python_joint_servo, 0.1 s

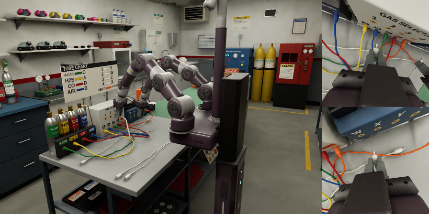R joints 2 48 6 89 -7 19 14, 591 -217 81, 31 -5 -95, -16 -99 0, 15. L joints -18 48 -3 86 -7 31 32, 592 33 152, 32 -4 -95, 14 -99 9, 14. Torso joints 755. Base. Camera -385 1137 623, 49 -83 -28, -86 -50 -2
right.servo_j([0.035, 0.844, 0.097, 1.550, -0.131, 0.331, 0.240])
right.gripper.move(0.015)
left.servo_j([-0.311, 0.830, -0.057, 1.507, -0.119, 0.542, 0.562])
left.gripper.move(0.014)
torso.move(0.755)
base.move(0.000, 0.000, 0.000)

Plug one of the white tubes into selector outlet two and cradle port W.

right.servo_j([0.026, 0.904, 0.092, 1.490, -0.054, 0.274, 0.077])
right.gripper.move(0.000)
left.servo_j([-0.310, 0.882, -0.055, 1.451, -0.100, 0.474, 0.461])
left.gripper.move(0.000)
